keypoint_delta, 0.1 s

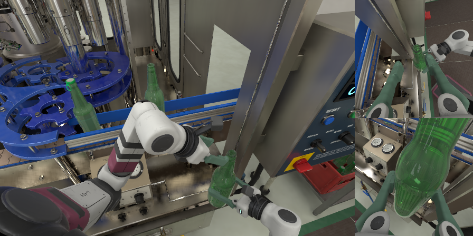R 151 609 316, -65 29 71, 74 0 67, 78. L 99 407 304, 66 68 31, 43 -1 -90, 52. Head 29 43. Camera 1591, 0 68 73, 100 0 0

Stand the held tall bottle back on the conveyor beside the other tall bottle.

R500498499506500507492500494 L504499491505496497510494499 E500500
